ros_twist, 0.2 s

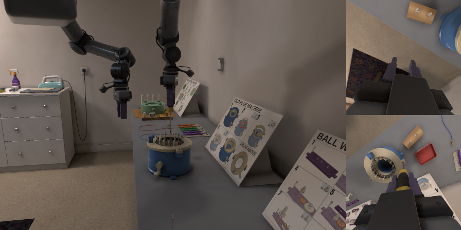R 487 54 266, -1 0 -100, 62 78 0, 30. L 311 214 191, 0 -1 -100, 0 -100 1, 36. Base. Camera -47 -936 473, 47 85 -23, 88 -48 1

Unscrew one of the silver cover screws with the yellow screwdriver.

right_twist: {linear: {x: -0.002, y: -0.005, z: -0.005}, angular: {x: 0.04, y: -0.02, z: 2.06}}
right_gripper: {position: 0.000}
left_twist: {linear: {x: 0.000, y: 0.000, z: 0.000}, angular: {x: 0.00, y: 0.00, z: 0.00}}
left_gripper: {position: 0.036}
cmd_vel: {linear: {x: 0.000, y: 0.000}, angular: {z: 0.00}}
